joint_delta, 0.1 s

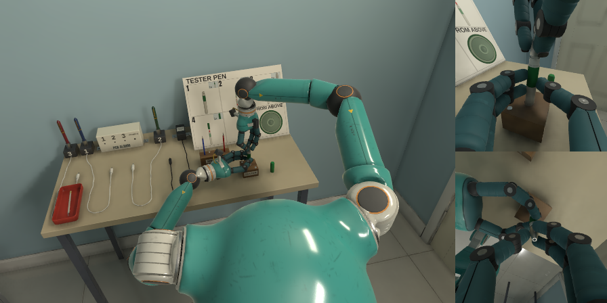R joints 130 45 -91 79 -71 86 -67, 562 -57 128, 0 -1 -100, 59 -81 1, 2, tips 0 -10 145, 12 10 147, -12 8 146. L joints 53 28 -22 98 -89 38 -141, 566 -53 71, 34 -94 -5, -94 -34 0, 8, tips 0 14 145, 12 -11 147, -12 -12 146. Torso joints 389. Base. Camera -361 136 863, 78 -10 -62, -17 -98 -6

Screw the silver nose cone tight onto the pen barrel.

R511498481498511488766498t500500500i500499500m500498499 L500500500501500500501492t500485494i500512495m500510496 B500500500
